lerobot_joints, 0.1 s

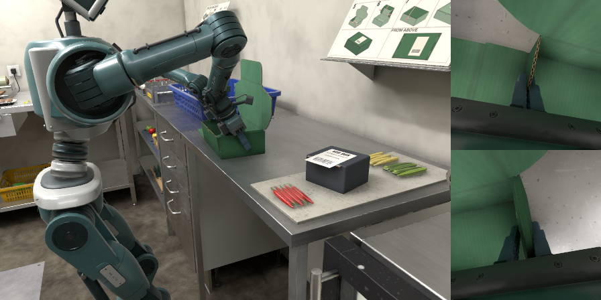R joints 109 13 -127 105 -111 57 -74, 495 -49 37, 47 -2 -88, -9 -100 -2, 21. L joints 88 45 -104 109 -125 63 -110, 527 173 35, 49 -4 -87, -8 -100 0, 2. Torso joints 427. Base. Camera 34 -1045 402, 34 88 -33, 93 -38 -4
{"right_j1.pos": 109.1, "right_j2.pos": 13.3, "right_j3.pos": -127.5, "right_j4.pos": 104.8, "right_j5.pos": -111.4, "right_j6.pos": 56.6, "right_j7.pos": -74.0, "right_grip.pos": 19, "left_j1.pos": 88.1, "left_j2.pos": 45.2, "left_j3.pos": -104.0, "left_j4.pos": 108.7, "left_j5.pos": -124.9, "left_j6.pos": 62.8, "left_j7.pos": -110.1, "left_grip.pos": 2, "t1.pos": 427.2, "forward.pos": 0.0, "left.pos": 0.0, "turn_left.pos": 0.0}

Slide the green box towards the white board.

{"right_j1.pos": 108.7, "right_j2.pos": 13.0, "right_j3.pos": -127.8, "right_j4.pos": 104.1, "right_j5.pos": -110.6, "right_j6.pos": 56.6, "right_j7.pos": -75.0, "right_grip.pos": 10, "left_j1.pos": 87.6, "left_j2.pos": 44.8, "left_j3.pos": -104.4, "left_j4.pos": 107.4, "left_j5.pos": -124.4, "left_j6.pos": 62.9, "left_j7.pos": -110.3, "left_grip.pos": 0, "t1.pos": 426.7, "forward.pos": 0.2, "left.pos": 0.1, "turn_left.pos": 0.0}
